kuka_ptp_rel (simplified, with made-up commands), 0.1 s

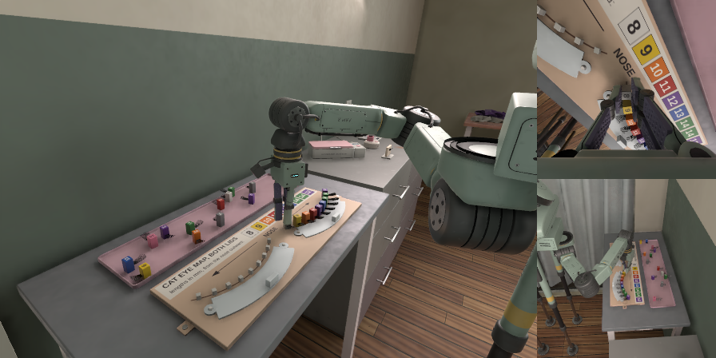R joints 67 98 -75 128 -74 97 5, 588 -12 37, 0 1 -100, 84 -54 -1, 14. Torso joints 556. Base. Camera 243 509 391, 56 -74 -38, -79 -61 1

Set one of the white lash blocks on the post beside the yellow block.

PTP_REL {A1 0.04, A2 -0.02, A3 0.02, A4 0.05, A5 0.02, A6 -0.02, A7 0.04}
GRIP(24.7)
